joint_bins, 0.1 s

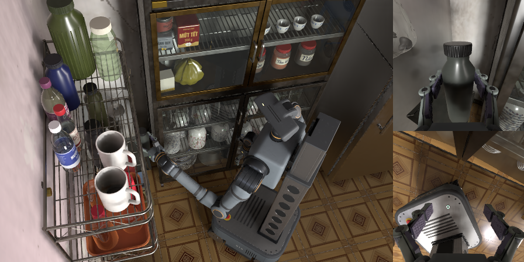R joints -41 -6 123 -4 -82 22, 214 -202 405, 0 0 -100, -42 -91 0, 106. L joints 8 8 103 44 -30 -32, 670 181 740, 95 -32 -6, -32 -95 0, 65. Torso joints 430. Camera -85 992 2326, 28 -51 -81, -85 -52 4

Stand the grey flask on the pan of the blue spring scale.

128 128 128 128 128 128 255 135 130 111 145 133 110 133 128
